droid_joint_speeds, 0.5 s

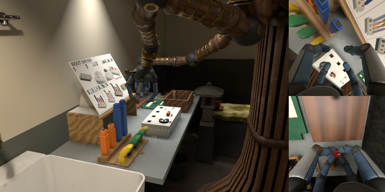R joints 55 61 -72 64 55 -90 56, 768 -550 40, 2 -1 -100, 61 -79 2, 20, tips 0 -19 178, 20 0 178, 0 20 178, -20 0 178. L joints 47 108 -109 132 75 -62 -87, 575 162 218, 25 -2 -97, 96 8 25, 70, tips 0 45 179, 45 0 179, 0 -45 179, -44 0 179. Torso joints 391. Base. Camera 237 1239 555, 27 -92 -28, -96 -27 -3

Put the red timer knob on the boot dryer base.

[0.46, -0.23, -0.21, 1.07, -0.34, -0.04, 0.52, 0.97, 0.000, 0.000, 0.000, 0.000, 0.000, 0.000, 0.003, -0.001, -0.001, -0.001, 0.002, 0.000, 0.00, 0.00, 0.00, 0.00, 0.00, 0.00, 0.00, 0.64, 0.000, 0.000, 0.000, 0.000, 0.000, 0.000, 0.000, 0.000, 0.000, 0.000, 0.000, 0.000, 0.001, 0.000, 0.000, 0.000]
